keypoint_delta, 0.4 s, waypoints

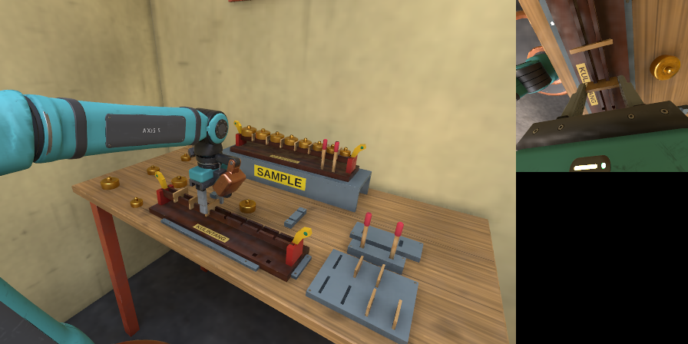R -124 399 666, 0 100 0, 56 0 83, 56. Base. Camera 479, 1 41 91, 100 -1 0

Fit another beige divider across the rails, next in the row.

R499497500497500491507499508
